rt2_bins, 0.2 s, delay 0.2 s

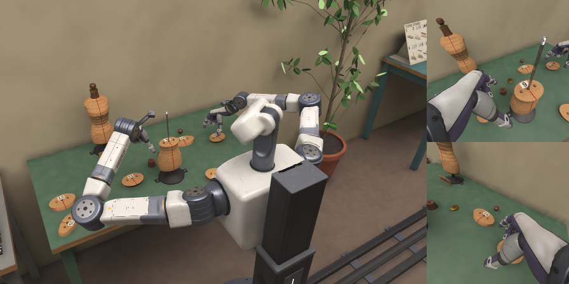R 655 -170 878, -11 41 -90, 97 22 -2, 59, tips 15 -4 125, 15 97 125, 6 44 74, -10 40 66, -21 39 60. L 540 201 1002, -3 -45 -89, -100 6 0, 65, tips 15 8 124, 15 -99 126, 6 -44 74, -10 -40 66, -22 -39 59. Base. Camera -626 592 1889, 69 -42 -59, -51 -86 1

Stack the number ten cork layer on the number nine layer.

0 134 116 120 127 128 131 97 128 128 128 128 128 128 128 128 128 128 128 128 128 128 128 128 128 128 128 128 128 83 128 128 128 128 128 128 128 128 128 128 128 128 128 128 128 128 128 128
